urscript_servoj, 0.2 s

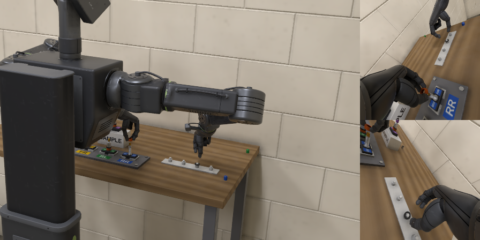R joints 95 83 -120 123 61 -33 22, 431 -290 924, 0 0 -100, 86 50 0, 31, tips 13 17 104, 20 61 105, 5 61 105, -8 34 56, -18 33 50. L joints 94 20 -113 130 39 -69 95, 379 -35 952, 0 0 -100, -87 50 0, 11, tips 13 -26 105, 20 -50 105, 6 -50 106, -9 -36 47, -18 -35 43. Torso joints 762. Base. Camera -1072 -769 1567, 89 33 -31, 36 -93 5
servoj([1.6571, 1.4431, -2.0936, 2.1527, 1.0732, -0.5820, 0.3925]) # right
rq_move(158) # right
set_thumb([0.013, 0.017, 0.104]) # right
set_index([0.020, 0.061, 0.105]) # right
set_middle([0.005, 0.061, 0.105]) # right
set_ring([-0.008, 0.034, 0.056]) # right
set_little([-0.018, 0.033, 0.050]) # right
servoj([1.6386, 0.3530, -1.9802, 2.2609, 0.6725, -1.2057, 1.6532]) # left
rq_move(221) # left
set_thumb([0.013, -0.026, 0.105]) # left
set_index([0.020, -0.050, 0.105]) # left
set_middle([0.006, -0.050, 0.106]) # left
set_ring([-0.009, -0.036, 0.047]) # left
set_little([-0.018, -0.035, 0.043]) # left
set_torso([0.762])
set_base([0.000, 0.000, 0.0000])

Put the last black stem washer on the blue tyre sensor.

servoj([1.6067, 1.4115, -2.1101, 2.1250, 0.9920, -0.5314, 0.4564]) # right
rq_move(157) # right
set_little([-0.017, 0.033, 0.050]) # right
servoj([1.6313, 0.3484, -2.0073, 2.2502, 0.6453, -1.1905, 1.6678]) # left
rq_move(255) # left
set_thumb([0.013, -0.034, 0.103]) # left
set_index([0.019, -0.045, 0.104]) # left
set_middle([0.005, -0.046, 0.103]) # left
set_ring([-0.009, -0.036, 0.046]) # left
set_base([0.000, 0.000, 0.0002])
